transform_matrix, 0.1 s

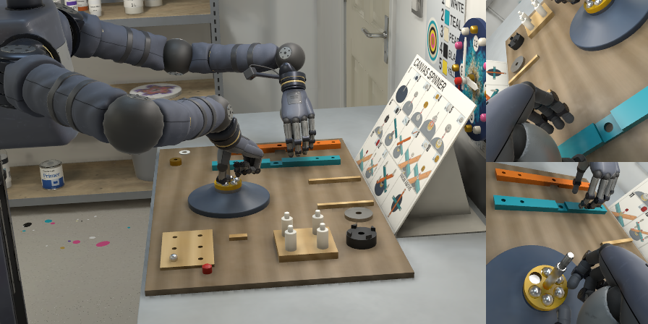R 454 -82 920, -14 14 -98, 69 72 1, 10, tips 17 29 107, 17 65 108, 6 43 74, -10 40 66, -21 39 60. L 608 141 907, 4 0 -100, 4 100 0, 40, tips 15 -19 124, 21 -74 126, 4 -74 125, -12 -75 122, -27 -77 109. Base. Camera 408 -1687 1569, 4 93 -35, 100 -6 -4
right matrix: -0.710 0.690 -0.142 0.454 0.675 0.724 0.143 -0.082 0.201 0.006 -0.980 0.920; gripper: 0.010; thumb: 0.017 0.029 0.107; index: 0.017 0.065 0.108; middle: 0.006 0.043 0.074; ring: -0.010 0.040 0.066; little: -0.021 0.039 0.060
left matrix: -0.998 0.044 0.041 0.608 0.044 0.999 0.002 0.141 -0.041 0.004 -0.999 0.907; gripper: 0.040; thumb: 0.015 -0.019 0.124; index: 0.021 -0.074 0.126; middle: 0.004 -0.074 0.125; ring: -0.012 -0.075 0.122; little: -0.027 -0.077 0.109
base: 0.000 0.000 0.000

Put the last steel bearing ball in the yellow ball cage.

right matrix: -0.808 0.571 -0.145 0.444 0.557 0.821 0.128 -0.103 0.192 0.023 -0.981 0.923; gripper: 0.013; thumb: 0.017 0.027 0.107; index: 0.017 0.067 0.108; ring: -0.010 0.040 0.065; little: -0.021 0.039 0.059
left index: 0.021 -0.075 0.126; middle: 0.004 -0.075 0.125
